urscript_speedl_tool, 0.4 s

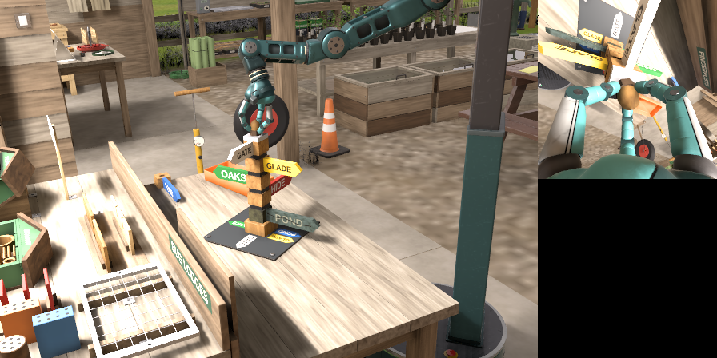R -68 512 1716, -20 98 9, -71 -20 67, 28, tips 0 -21 151, 18 10 151, -21 12 151. Base. Camera 892, -2 38 93, 100 5 0

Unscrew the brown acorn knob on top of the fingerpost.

speedl(in_tool([0.002, -0.001, 0.000, -0.03, -0.10, 0.51]), a=5)
rq_move(198)
set_thumb([0.000, -0.041, 0.016])
set_index([0.044, 0.027, 0.022])
set_middle([-0.046, 0.031, 0.023])
set_base([0.000, 0.000, 0.000])
